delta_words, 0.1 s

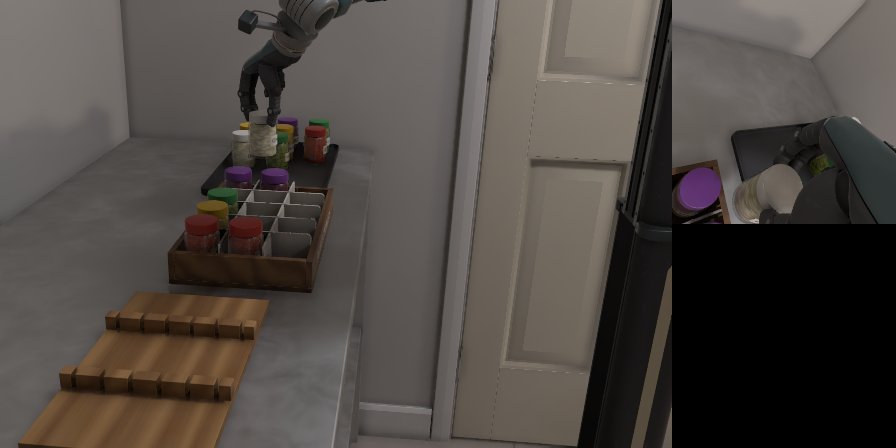R -121 275 1242, -1 100 1, -65 -1 76, 39, tips 15 19 124, 23 73 125, 6 74 125, -10 42 56, -22 42 51. Base. Camera 446, 1 36 93, 100 -3 0

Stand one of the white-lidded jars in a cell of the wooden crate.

R left 19 near 53 tipaway 0 close 15t501514497i499493499m500492498r500500500l500500500 B500500500
